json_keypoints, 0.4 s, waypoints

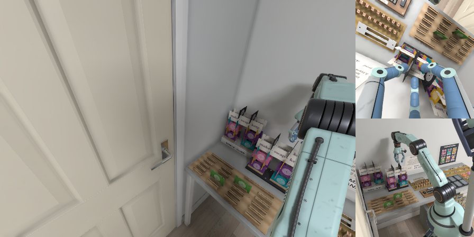R 174 -566 304, -4 15 -99, 99 14 -2, 30, tips 0 -24 146, 20 12 146, -20 11 147. Base. Camera 48 160 744, 70 -45 -55, -54 -84 0
{"arm": {"points": [179.3, -583.9, 422.0, 149.2, -569.2, 304.1, 199.0, -562.2, 303.0], "thumb": [0.0, -23.9, 146.2], "index": [19.8, 11.8, 146.0], "middle": [-19.6, 11.2, 146.6]}, "base": [0.0, 0.0, 0.000]}

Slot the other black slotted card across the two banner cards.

{"arm": {"points": [157.9, -487.2, 438.9, 131.4, -488.8, 319.2, 181.6, -482.1, 318.7], "thumb": [0.0, -23.7, 146.1], "index": [19.9, 11.8, 147.0], "middle": [-19.6, 10.9, 146.0]}, "base": [0.0, 0.1, 0.000]}
